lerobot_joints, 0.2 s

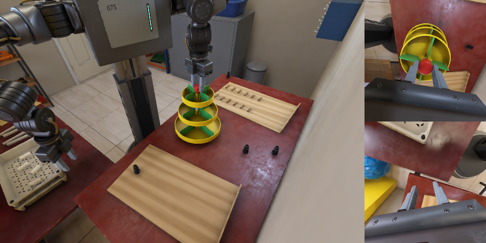R joints 93 63 -119 121 -66 -12 -88, 384 -405 140, 0 0 -100, -81 59 0, 40. L joints 108 22 -111 134 -68 3 -59, 380 155 261, -1 -1 -100, 98 20 -1, 34. Torso joints 791. Base. Camera 938 -217 679, -65 34 -68, 50 87 -5
{"right_j1.pos": 92.7, "right_j2.pos": 62.8, "right_j3.pos": -118.5, "right_j4.pos": 121.3, "right_j5.pos": -66.5, "right_j6.pos": -12.3, "right_j7.pos": -88.5, "right_grip.pos": 36, "left_j1.pos": 108.4, "left_j2.pos": 21.8, "left_j3.pos": -110.9, "left_j4.pos": 134.0, "left_j5.pos": -67.9, "left_j6.pos": 3.3, "left_j7.pos": -58.7, "left_grip.pos": 31, "t1.pos": 791.3, "forward.pos": 0.0, "left.pos": 0.0, "turn_left.pos": 0.0}

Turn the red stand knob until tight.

{"right_j1.pos": 92.7, "right_j2.pos": 62.8, "right_j3.pos": -118.5, "right_j4.pos": 121.3, "right_j5.pos": -66.5, "right_j6.pos": -12.3, "right_j7.pos": -88.5, "right_grip.pos": 36, "left_j1.pos": 108.4, "left_j2.pos": 21.8, "left_j3.pos": -110.9, "left_j4.pos": 133.9, "left_j5.pos": -68.0, "left_j6.pos": 3.3, "left_j7.pos": -60.1, "left_grip.pos": 47, "t1.pos": 791.2, "forward.pos": -0.1, "left.pos": 0.1, "turn_left.pos": 0.0}
